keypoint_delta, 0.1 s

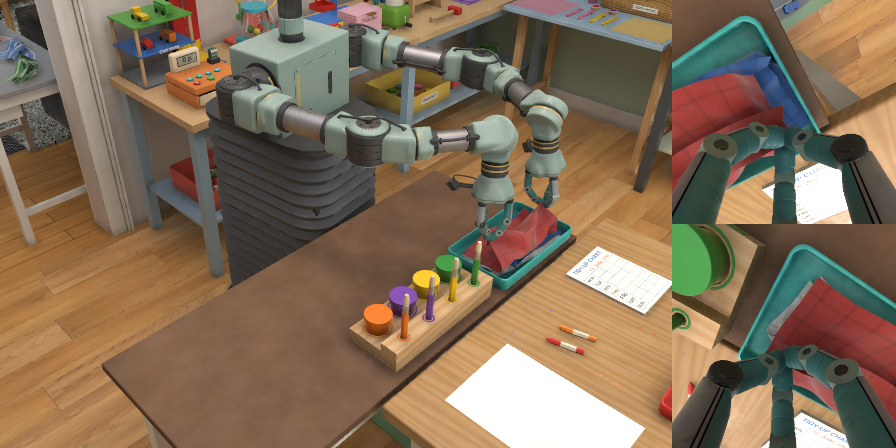R 346 908 1214, 1 99 -17, 72 11 68, 0, tips 0 -5 147, 8 2 147, -7 2 147. L 515 920 1364, 14 99 -5, 71 -6 70, 0, tips 0 6 145, 6 -3 143, -9 -4 143. Base. Camera 1009, -1 59 81, 100 1 0

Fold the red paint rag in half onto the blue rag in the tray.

R495511505473498487513504527t500522485i470485477m529485477 L496508504497501510490502504t500487493i484509489m515508491
